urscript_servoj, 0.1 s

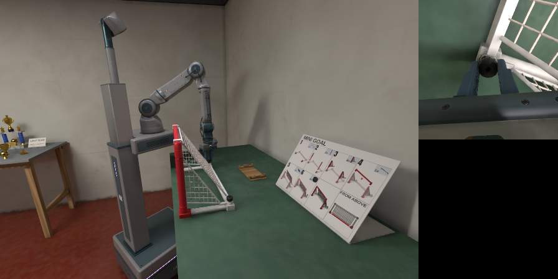R joints 44 51 -11 126 71 9 158, 277 -302 60, 0 1 -100, -98 18 0, 26. Torso joints 609. Base. Camera -550 -1131 492, 69 68 -24, 69 -72 -4
servoj([0.7733, 0.8969, -0.1941, 2.2067, 1.2442, 0.1626, 2.7562])
rq_move(195)
set_torso([0.609])
set_base([0.000, 0.000, 0.0000])

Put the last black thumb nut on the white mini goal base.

servoj([0.7736, 0.8997, -0.1954, 2.2039, 1.2474, 0.1639, 2.7612])
rq_move(163)
set_base([0.000, 0.000, -0.0003])
